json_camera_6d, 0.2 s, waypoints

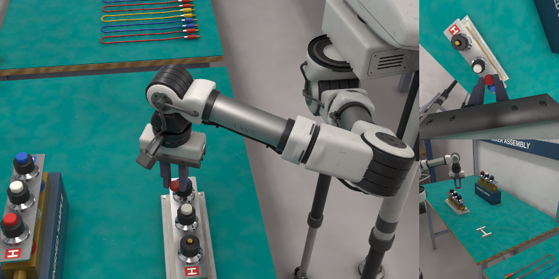R -66 82 1071, 0 74 68, -97 -18 19, 21. Base. Camera 959, 0 -74 -67
{"arm": {"position": [-0.066, 0.082, 1.071], "rotation": [-0.257, 0.654, -0.712, -0.966, -0.177, 0.187], "gripper": 0.021}, "base": [0.000, 0.000, 0.000]}

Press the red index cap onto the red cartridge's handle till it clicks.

{"arm": {"position": [-0.042, 0.146, 1.014], "rotation": [-0.254, 0.651, -0.716, -0.967, -0.170, 0.189], "gripper": 0.011}, "base": [0.000, 0.000, 0.000]}
